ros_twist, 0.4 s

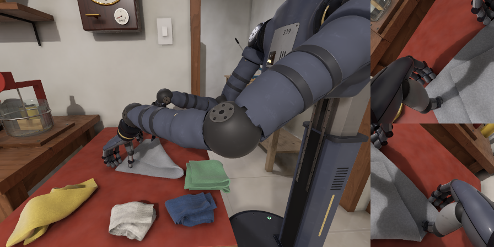R 592 -176 816, -3 -1 -100, 100 -1 -3, 40, tips 15 19 124, 21 74 125, 4 75 125, -13 75 122, -28 77 109. L 638 12 816, -3 2 -100, -89 45 3, 40, tips 14 -19 124, 21 -74 125, 4 -74 125, -13 -75 121, -27 -77 110. Base. Camera 417 548 1161, -1 -94 -35, -100 2 -3

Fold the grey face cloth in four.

right_twist: {linear: {x: -0.004, y: 0.001, z: -0.004}, angular: {x: 0.00, y: 0.00, z: 0.00}}
right_gripper: {position: 0.024}
right_thumb: {thumb_x: 0.004, thumb_y: 0.038, thumb_z: -0.008}
right_index: {index_x: 0.000, index_y: -0.019, index_z: -0.003}
right_middle: {middle_x: 0.000, middle_y: -0.010, middle_z: -0.002}
right_ring: {ring_x: 0.000, ring_y: -0.012, ring_z: 0.000}
right_little: {little_x: 0.000, little_y: -0.011, little_z: 0.000}
left_twist: {linear: {x: -0.003, y: 0.002, z: -0.001}, angular: {x: 0.00, y: 0.00, z: 0.00}}
left_gripper: {position: 0.025}
left_thumb: {thumb_x: 0.003, thumb_y: -0.035, thumb_z: -0.008}
left_index: {index_x: 0.000, index_y: 0.018, index_z: -0.004}
left_middle: {middle_x: 0.000, middle_y: 0.010, middle_z: -0.004}
left_ring: {ring_x: 0.000, ring_y: 0.016, ring_z: 0.000}
left_little: {little_x: 0.000, little_y: 0.016, little_z: 0.000}
cmd_vel: {linear: {x: 0.000, y: 0.000}, angular: {z: 0.000}}
